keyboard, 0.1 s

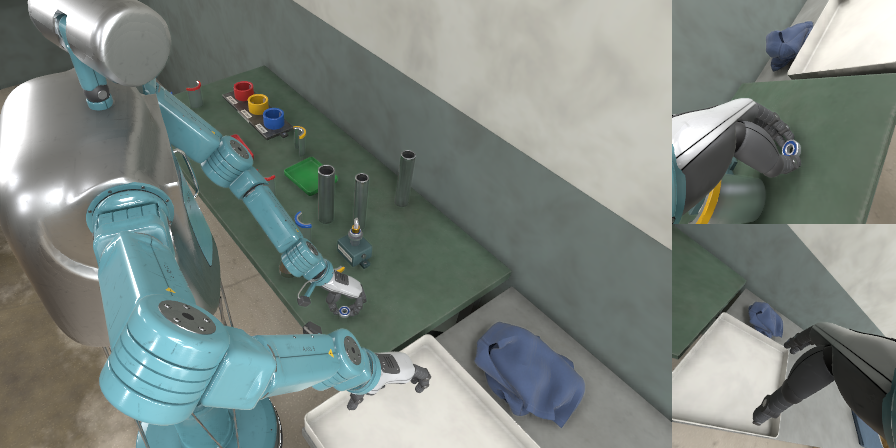R 100 840 423, 0 100 0, 94 0 35, 96, tips 15 -12 123, 21 106 124, 4 106 125. L 45 1105 777, 0 100 0, -99 0 -11, 24, tips 15 -25 124, 24 -63 125, 6 -64 125. Base. Camera 1974, 1 72 70, 100 -2 0

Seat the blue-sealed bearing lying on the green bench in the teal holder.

L> r6 w1 x15
